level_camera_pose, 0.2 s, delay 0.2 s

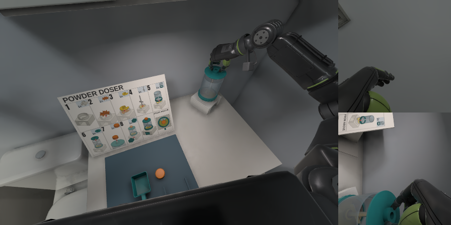R 220 335 507, 15 91 38, -93 0 37, 14, tips 15 24 125, 15 61 126, 7 45 63, -10 43 55, -22 42 51. L -591 71 130, 40 -17 90, 88 33 -33, 96, tips 15 12 123, 21 -106 124, 4 -106 125, -13 -107 122, -28 -104 102. Base. Head -10 53. Camera 1421, 0 80 60, 100 0 0
R555584377515591538407500537014t500500500i500500500m500500500r500500500l500500500 L352518283540483590588533467096t500500500i500500500m500500500r500500500l500500500 B500500500 E500500

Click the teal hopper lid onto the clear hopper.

R555586377515591538407500537000t501517496i503482494
